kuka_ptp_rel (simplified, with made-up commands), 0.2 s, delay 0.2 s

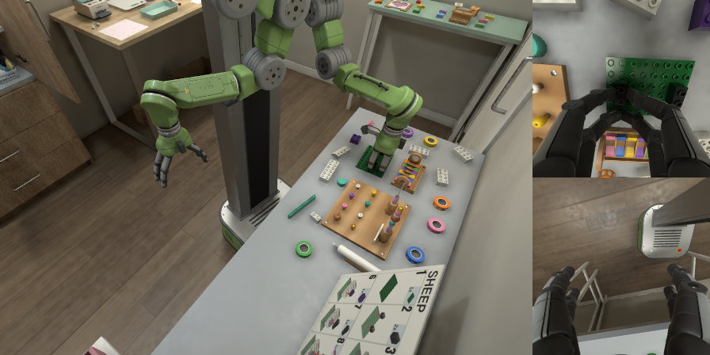R joints 98 -67 75 92 136 125 -53, 50 -406 102, 0 0 -100, 0 100 0, 126, tips 18 -74 147, 18 74 147, -18 74 147, -18 -74 147. L joints -13 -16 38 79 45 -127 -17, 426 118 28, 0 0 -100, -26 97 0, 9, tips 18 11 145, 18 -13 145, -18 -4 145, -18 5 145. Torso joints 834. Base. Camera 681 -634 786, -48 44 -76, 68 74 0

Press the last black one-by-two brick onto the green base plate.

R: PTP_REL {A1 -0.12, A2 -0.03, A3 -0.02, A4 0.07, A5 -0.02, A6 0.00, A7 0.11}
L: PTP_REL {A1 0.10, A2 0.43, A3 -0.86, A4 -0.41, A5 -0.78, A6 1.31, A7 -0.89}
L: GRIP(0.0)
